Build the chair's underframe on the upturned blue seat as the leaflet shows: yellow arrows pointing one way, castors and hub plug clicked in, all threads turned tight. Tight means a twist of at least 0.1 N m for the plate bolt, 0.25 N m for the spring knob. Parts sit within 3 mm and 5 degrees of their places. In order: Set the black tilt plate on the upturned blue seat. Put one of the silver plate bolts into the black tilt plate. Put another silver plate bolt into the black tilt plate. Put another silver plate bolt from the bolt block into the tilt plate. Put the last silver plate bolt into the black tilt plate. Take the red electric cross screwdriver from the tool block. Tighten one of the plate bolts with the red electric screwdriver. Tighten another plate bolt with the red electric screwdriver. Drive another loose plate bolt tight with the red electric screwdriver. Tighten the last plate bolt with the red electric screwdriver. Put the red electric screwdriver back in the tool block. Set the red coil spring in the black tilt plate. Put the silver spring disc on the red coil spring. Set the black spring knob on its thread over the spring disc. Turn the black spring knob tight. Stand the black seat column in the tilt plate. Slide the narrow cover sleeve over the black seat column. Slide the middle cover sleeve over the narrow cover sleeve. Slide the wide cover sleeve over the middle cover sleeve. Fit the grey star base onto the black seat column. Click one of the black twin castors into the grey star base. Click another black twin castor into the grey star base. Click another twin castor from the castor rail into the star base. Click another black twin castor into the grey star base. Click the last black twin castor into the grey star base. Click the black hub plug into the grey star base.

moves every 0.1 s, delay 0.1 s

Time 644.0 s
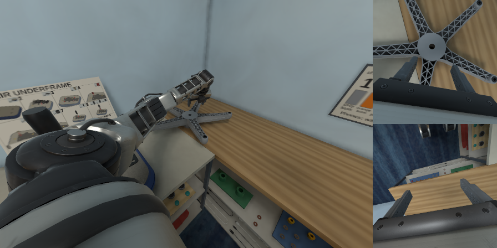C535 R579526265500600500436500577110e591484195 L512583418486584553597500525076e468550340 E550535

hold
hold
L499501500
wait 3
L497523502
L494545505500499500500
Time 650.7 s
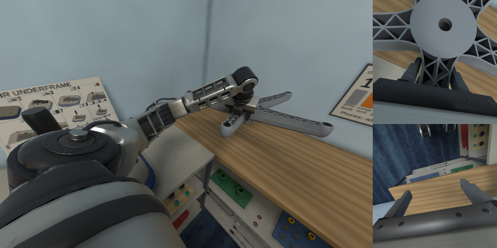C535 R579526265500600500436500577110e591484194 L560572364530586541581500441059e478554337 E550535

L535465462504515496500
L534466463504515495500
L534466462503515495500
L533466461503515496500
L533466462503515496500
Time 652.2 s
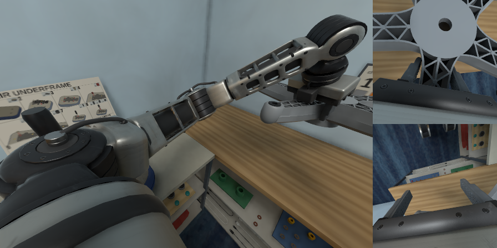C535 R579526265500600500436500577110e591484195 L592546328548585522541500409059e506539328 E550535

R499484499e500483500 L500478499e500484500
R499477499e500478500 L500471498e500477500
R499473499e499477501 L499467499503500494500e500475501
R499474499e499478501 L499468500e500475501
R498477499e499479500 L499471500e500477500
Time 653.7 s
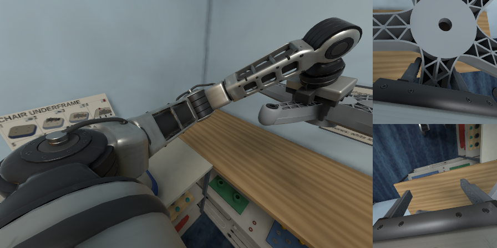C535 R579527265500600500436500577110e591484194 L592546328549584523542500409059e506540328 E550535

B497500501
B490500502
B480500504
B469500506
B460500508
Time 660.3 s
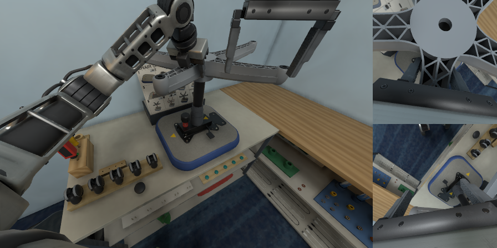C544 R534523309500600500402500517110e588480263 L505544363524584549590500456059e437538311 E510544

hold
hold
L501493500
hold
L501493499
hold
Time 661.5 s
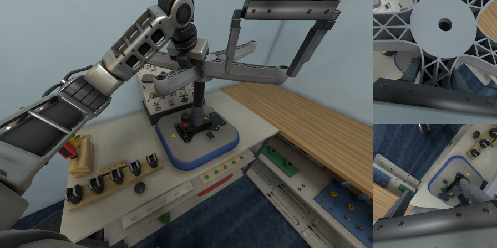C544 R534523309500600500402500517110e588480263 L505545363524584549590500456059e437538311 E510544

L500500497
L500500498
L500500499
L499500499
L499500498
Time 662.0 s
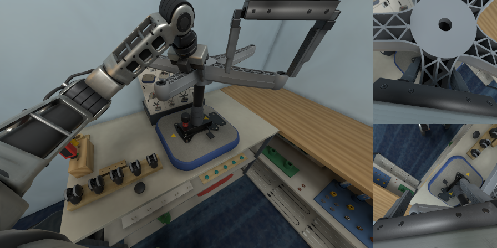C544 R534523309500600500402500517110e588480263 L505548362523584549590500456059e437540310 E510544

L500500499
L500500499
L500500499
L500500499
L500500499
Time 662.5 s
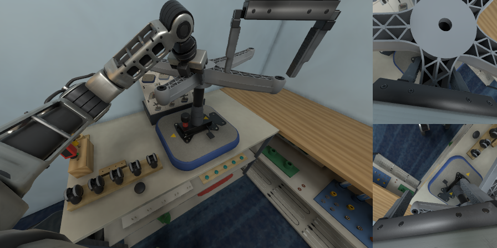C544 R534523309500600500402500517110e588480263 L505551362523584549590501456059e436542310 E510544

L500500499
L500500499
L500500498
L500500498
L500500499
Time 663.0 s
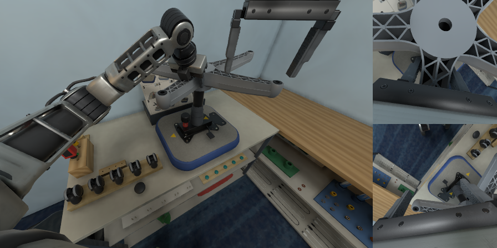C544 R534523309500600500402500517110e588480263 L505554362523584549590501456059e435544310 E510544

L500500499
L500500499
L500500499
L500500499
L500500498
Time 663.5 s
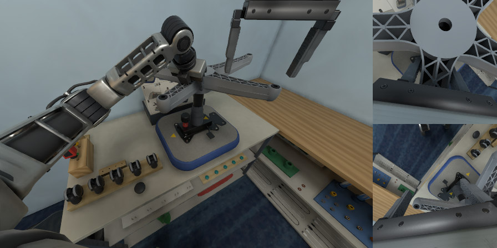C544 R534523309500600500402500517110e588480263 L505557362523584549590501456059e434545309 E510544

L500500498
L500500499
L500500499
L500500499
L500500498
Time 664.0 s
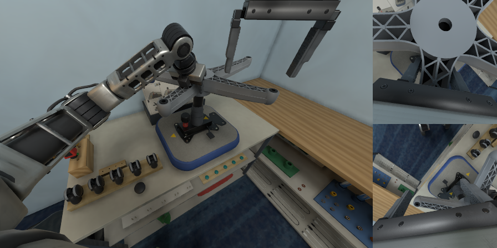C544 R534523309500600500402500517110e588480263 L505560362523584549590501456059e434547309 E510544

L500500498
L500500499
L499500499
L499500499
L500500499
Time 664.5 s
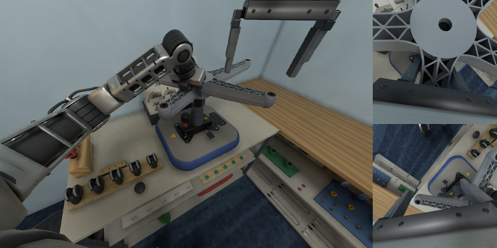C544 R534523309500600500402500517110e588480263 L505564361523584549590501456059e433549308 E510544

L500500499
L500500499
L499502498
L499504498
L500506499
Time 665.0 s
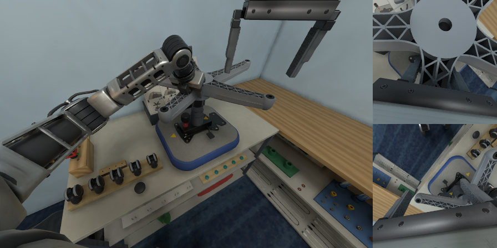C544 R534522309500600500402500517110e588481263 L505565362524583551590500456059e432550308 E510544

L500506500
L500496500502500499500
hold
hold
L500497500502500499500
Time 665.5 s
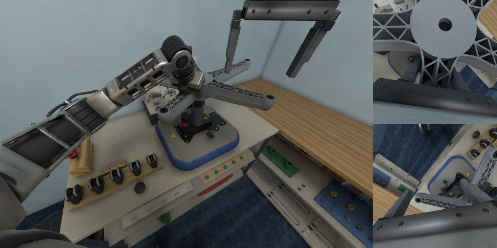C544 R534523309500600500402500518110e588481263 L505565361524582551590500456059e431550307 E510544

hold
hold
L500496499504500498500
hold
hold
hold
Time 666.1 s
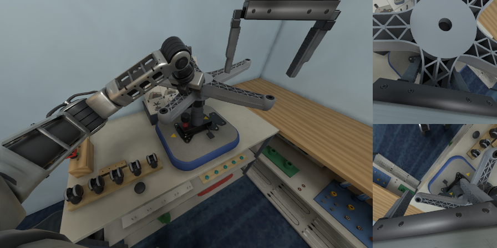C544 R534523309500600500402500517110e588480263 L505565361525582552590500456059e431551307 E510544

L500496498
hold
hold
hold
hold
L501500502498500501516
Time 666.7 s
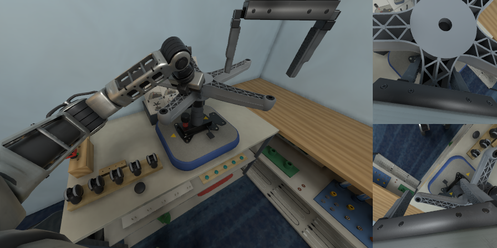C544 R534522309500600500402500517110e588480263 L505565361525582552590500456059e431551307 E510544

L501498503497500501500
L501489501
L500476502500500500500
L500463501
L500457501499498501500
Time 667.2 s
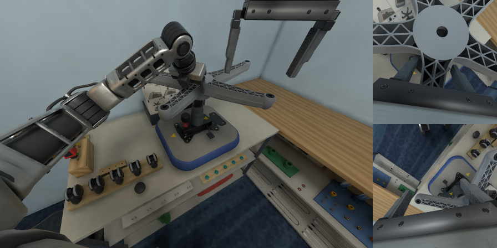C544 R534523309500600500402500517110e588481263 L505557362524584549590500456075e434547309 E510544

L496460500497489502500
L490469498495478503500e516468505
L482479494493472503500e507466503
Re500500501 L475486490492470502486e497465500
L470493487491469501500e491468499
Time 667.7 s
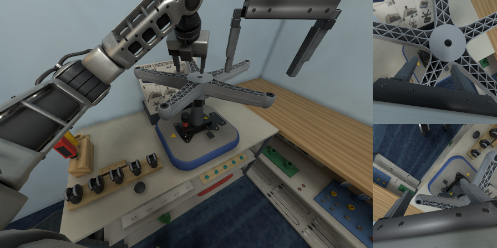C544 R534522309500600500402500517110e588481263 L500540361505588547599501487074e440530312 E510544

L468499486491469501500e487474497
L468504485492469500500e484479496
L470507484492469499500e482482495
L471510483492469497500e479484494
L472512483493469496500e478485493
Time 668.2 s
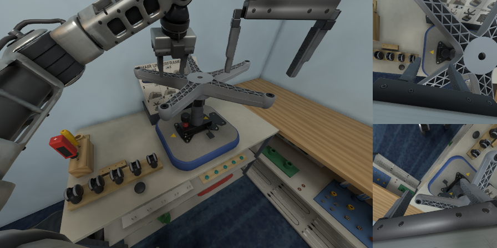C544 R534522309500600500402500517110e588481263 L483541353483594528590503543061e432517310 E510544

L473514483493469496500e477487492
L475515484494469495500e475487490
L476517483495469494500e474488489
L477519483495468494500e474491488
L479520484496468493500e474499489
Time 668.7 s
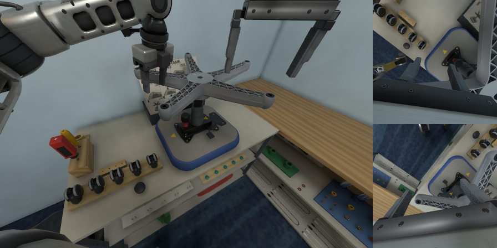C544 R534522309500600500402500517110e588481263 L469550343482598507552503585061e419510305 E510544

L481522485497469493500e472509489
L482524485498469493500e472514489
L484525485499469493500e471515487
L486525486500469492500e470515484
L487526487501469492500e471515482
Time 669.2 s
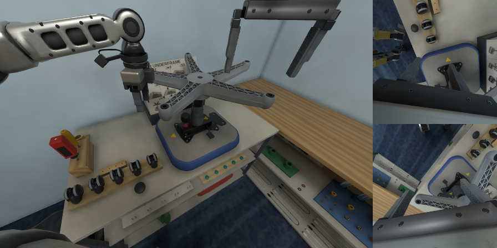C544 R534522309500600500402500517110e588481263 L460562335495600496497504600061e404514299 E510544

L489528488502469493500e472518481
L491529489503469493500
L492529490505469493500
L493530490505469494500
L495531491506470494500
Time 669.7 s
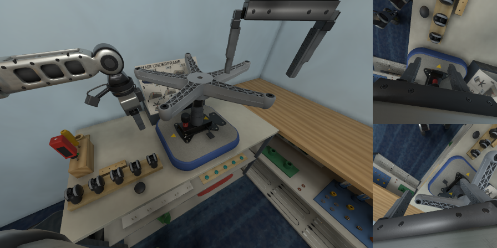C544 R534523309500600500402500517110e588481263 L454578329509599504443502582061e390523289 E510544

L497532492507470495500
L499532493507469496500
L500531494508469496500
L501532494508469497500
L502532495509469498500
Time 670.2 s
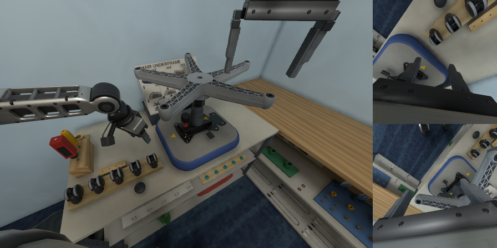C544 R534523309500600500402500517110e588481263 L453593325511597522410500544061e384530282 E510544

L504532496509469500500e513514515
L504531497509469500500
L505530497509469501500
L504530497509470502500
L504526498508473503500
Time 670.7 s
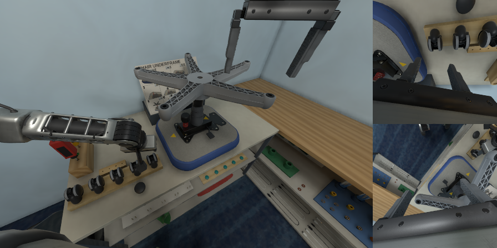C544 R534522309500600500402500517110e588481263 L455610323493592539401498488061e391539289 E510544

L502521499507478503500
L501514499505485502500e517512510
L500509499503491501500
L500504500
L500501500500498500500
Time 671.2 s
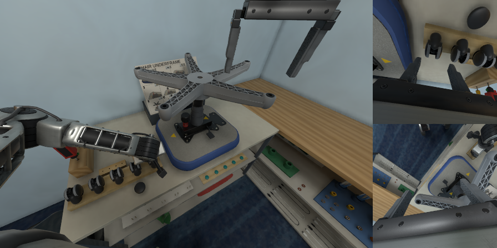C544 R534522309500600500402500517110e588481263 L456621322475587543411497454061e402549296 E510544

hold
L500500500
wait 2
L499501500
L499502500
hold
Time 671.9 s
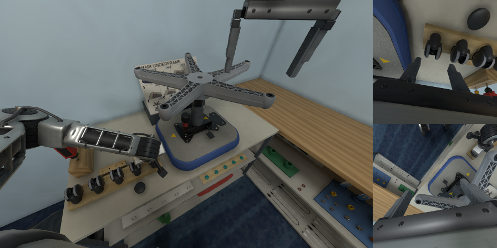C544 R534522309500600500402500517110e588481263 L456621322474587543412497453061e402549296 E510544

hold
L501508502502501499500
L502516504504501499500
L501522507
L498524509502500500500
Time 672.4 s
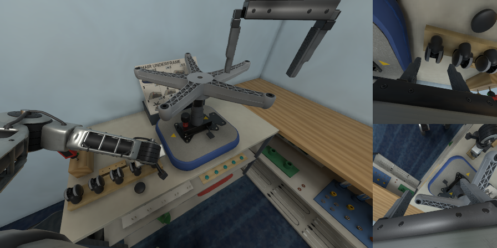C544 R534522309500600500402500517110e588481263 L457626324475585546411499453061e403551296 E510544

L496526510
L495525509
L495519508e504504501
L497513505
L499506503
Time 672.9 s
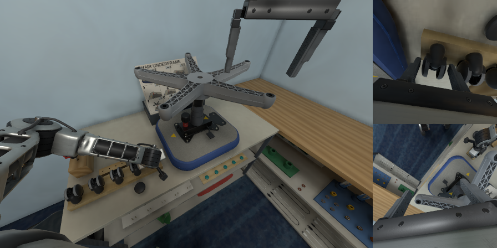C544 R534522309500600500402500518110e588481263 L454638328475585547412500453061e405556295 E510544

hold
hold
L500499500500500500460
L500499501500500500460
L500500501500500500460
hold
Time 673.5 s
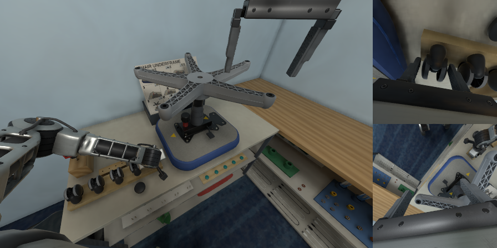C544 R534522309500600500402500517110e588481263 L454639329475585547411500454061e406556295 E510544

hold
L500500500500500500460
L500500499500500500490
L500500499500500500490
L500500500500500500490
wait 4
L500488500
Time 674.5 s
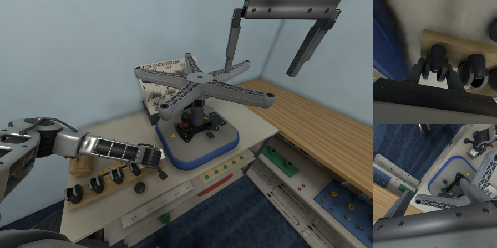C544 R534522309500600500402500517110e588481263 L454639329475585547411500453048e406556295 E510544

L500476500
L498462501500504500500
L494453503500508500500e479472495
L490448506500510500500e474466491
L486446509500510500500e472467485
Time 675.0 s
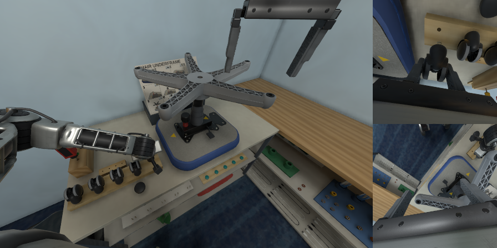C544 R534522309500600500402500517110e588481263 L453624329479585548409500459048e399548294 E510544

L485446512500510500500e473470481
L485446514500509500500e476471480
L486446517500508500500
L487447520500508500500
L489448522500508500500
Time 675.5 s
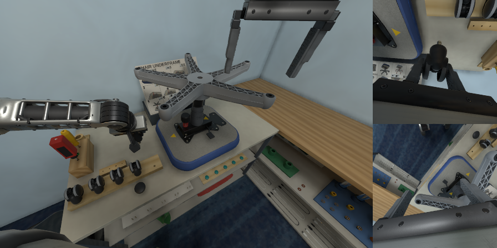C544 R534523309500600500402500517110e588481263 L445592337488585551403501477048e386533284 E510544

L490448524500507501500
L491449527500507501500
L493450529500507500500
L495451531500507500500e506483506
L497452532501507500500
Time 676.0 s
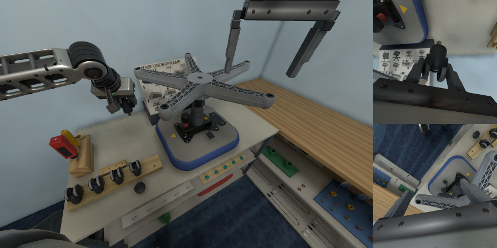C544 R534523309500600500402500517110e588481263 L440567349495585552401500489048e383525281 E510544

L499453535501506500500
L501454537500506500500
L503457539500506500500
L505459541501506500500
L507463543501506500500
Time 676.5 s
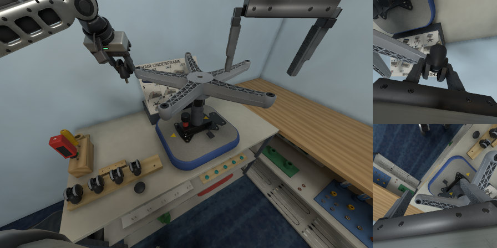C544 R534522309500600500402500517110e588481263 L440540371502585552400501502048e392515289 E510544

L508468544501505500500
L510478543501505501500e540484522
L510488538501504501500
L508500528501503500500
L505510517501502500500
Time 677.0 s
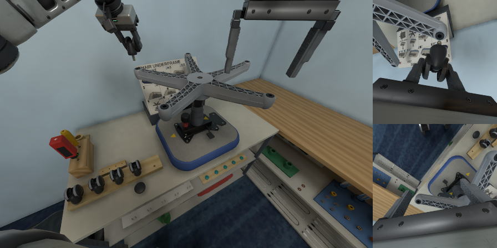C544 R534523309500600500402500517110e588481263 L445528392507585552401501512048e412508302 E510544

L501512508
L499508503
L499503500500500500500
hold
hold
L500500500
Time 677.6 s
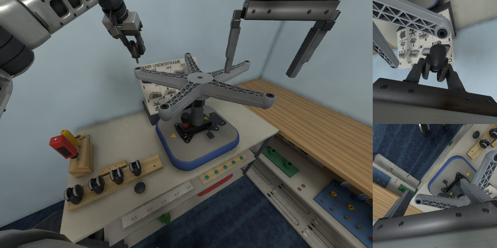C544 R534523309500600500402500517110e588481263 L446532395508585552401501514048e416510304 E510544

hold
L500502499
L499503497501500500500
L498504497
L499504497501500500500
L499504497501501500500
L499504496501501500500
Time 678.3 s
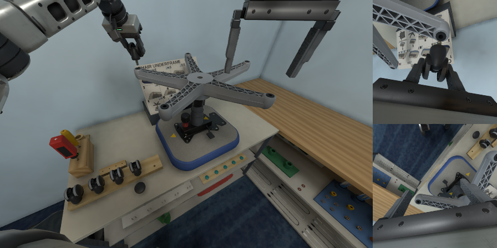C544 R534523309500600500402500517110e588481263 L446534394508584553401501513048e413511303 E510544

L499504497501500500500
L499505499
L500506500
L500506500
L500505499
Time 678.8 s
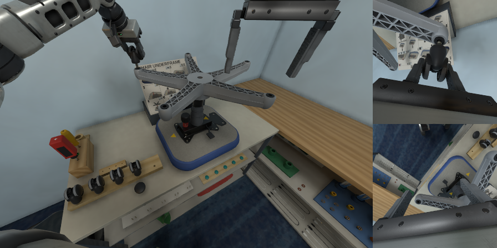C544 R534523309500600500402500517110e588481263 L445537393508584554401500514048e410513302 E510544

L500505499
L500505500
L500505500
L500505500
L500506500
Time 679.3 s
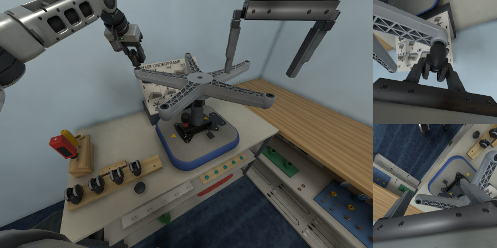C544 R534523309500600500402500517110e588481263 L445540393508584554401500514048e409514302 E510544

L499505500
L498504500500500499500
L496504500500500498500
L496505500
L496504500500500498500
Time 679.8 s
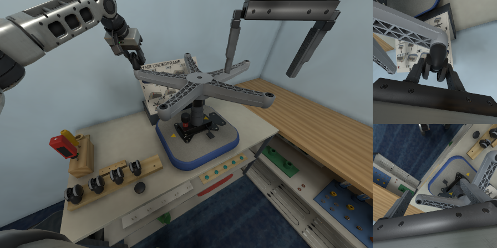C544 R534523309500600500402500517110e588481263 L444542393509583554401501514048e408516302 E510544

L497504501
L496505501499500499500
L496505501499500498500
L496505500
L497506500
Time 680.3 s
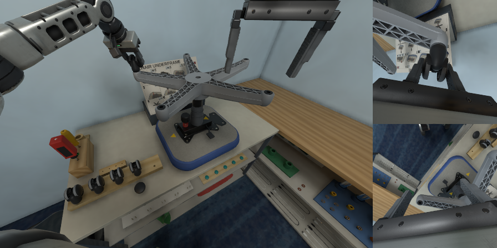C544 R534523309500600500402500517110e588481264 L443544393511583554401504514048e406517301 E510544

L498508500
L499510500
L499512500
L500514501
L500516501
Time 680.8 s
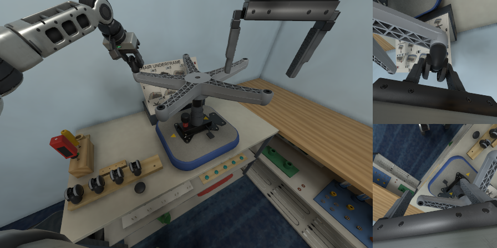C543 R534523309500600500402500517110e588481264 L442545394512583554401505514048e405518301 E510544

L500518501
L501521502499500500500
L501523502e497504498
L500501502499500500500e500499499
hold
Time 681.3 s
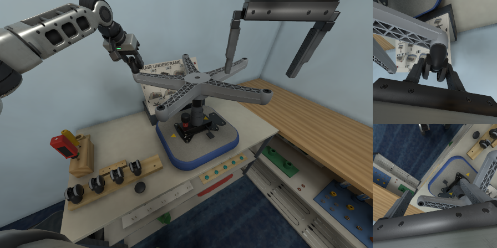C543 R534522309500600500402500517110e588481264 L442546394512582555401506514048e405518301 E510544

hold
hold
hold
hold
L498503500499500502519
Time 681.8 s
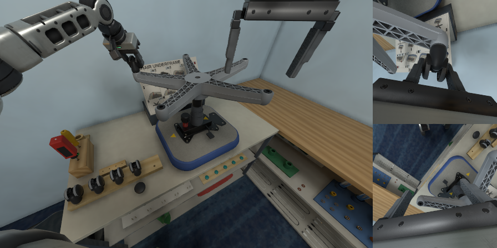C544 R534523309500600500402500517110e588481264 L442545393512583555401505514048e405518301 E510544

L498501499499500505500
L498490493
L498476484
L497466478
L497463474
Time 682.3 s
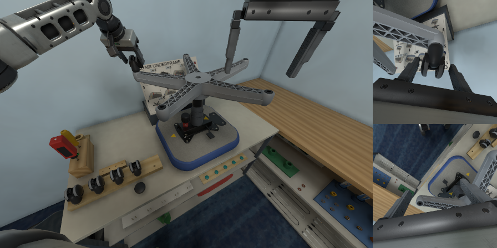C544 R534523309500600500402500517110e588481263 L441543391508584554401501514067e404516299 E510544

L496473465500498500500
L496491458500496500497
L497516458500495500500
L498537462499494500500e474512478
L499550466498493500500
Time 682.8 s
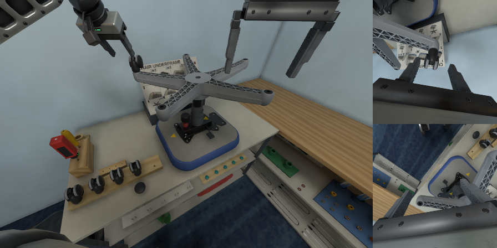C544 R534523309500600500402500517110e588481264 L440532371505583555400501509064e393515291 E510544

L499552468499493500500
L499552469499493500500
L500551470499493500500
L500552470499492500500
L500551470499492500500
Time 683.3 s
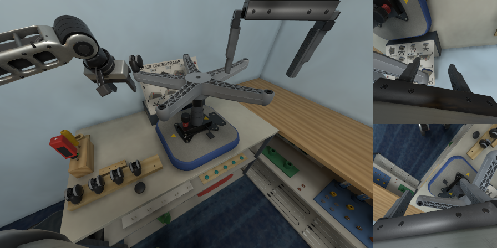C544 R534523309500600500402500517110e588481264 L439559354498584554400500496064e383524281 E510544

L499551469499491500500
L499551469499491500500
L500551469499491499500e500511498
L500550469499490499500
L500549469500490500500
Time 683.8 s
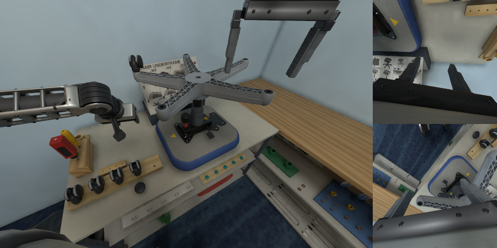C544 R534523309500600500402500517110e588481263 L439587337489585552402500479064e381531277 E510544

L500550468499490500500
L500549468499489500500
L500547468499489500500
L500540472500491500500e509518508
L500531478500493500500
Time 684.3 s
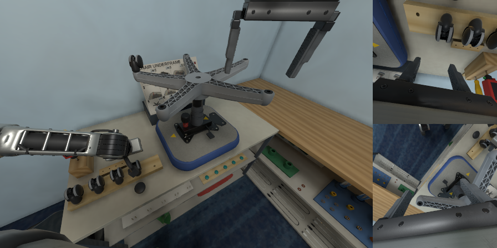C544 R534523309500600500402500517110e588481263 L439611322480585549407500462064e384542280 E510544

L500520486500495499500
L500511492499497499500
L500504497499498500500
hold
hold
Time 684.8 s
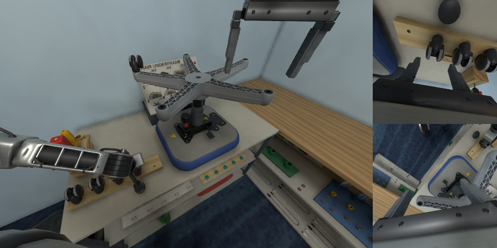C544 R534523309500600500402500517110e588481264 L439623313476585546412501453064e387547282 E510544

hold
L499510504501501500500
L498522507
L496530510
L495531513
